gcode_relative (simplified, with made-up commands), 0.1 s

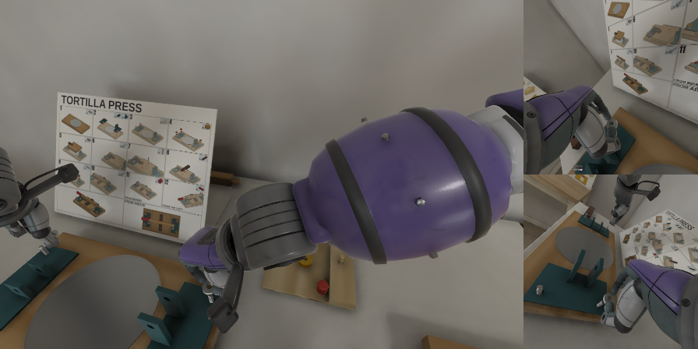R 355 153 72, 1 0 -100, 32 95 0, 7, tips 18 31 107, 18 61 107, 6 44 65, -10 42 57. L 358 481 84, 0 -1 -100, -40 -92 1, 8, tips 18 -31 107, 18 -61 108, 6 -45 65, -10 -42 57. Base. Camera 179 22 444, 78 20 -59, 25 -97 0

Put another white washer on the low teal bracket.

T1 G91 G1 X0.0 Y0.0 Z0.0 A0.0 B0.0 C0.0 S3.6
T2 G91 G1 X-3.5 Y10.4 Z-3.4 A0.1 B0.1 C1.7 S0.0
